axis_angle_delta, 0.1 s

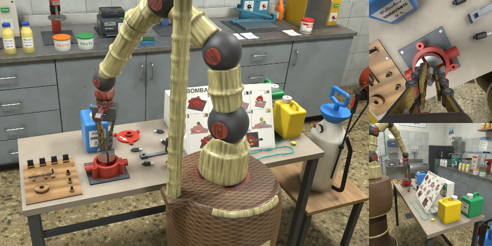R 423 321 126, -1 2 -100, -40 -92 -1, 14. Base. Camera -930 528 1012, 81 -32 -50, -33 -94 6

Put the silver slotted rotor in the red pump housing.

position: 0.0 0.1 0.2; gripper: 0.9
base: 0.0 0.0 0.0
